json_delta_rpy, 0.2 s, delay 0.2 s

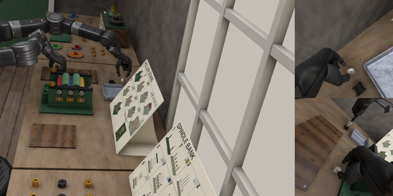R 434 193 68, 0 0 -100, 96 29 0, 14, tips 15 26 125, 15 68 126, 6 44 74, -10 40 66, -21 39 59. L 759 335 66, 0 0 -100, -97 -24 0, 14, tips 15 -26 124, 15 -67 125, 6 -44 75, -10 -40 66, -22 -39 60. Base. Camera 930 -1608 918, -1 90 -45, 98 9 15

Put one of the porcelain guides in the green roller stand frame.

{}
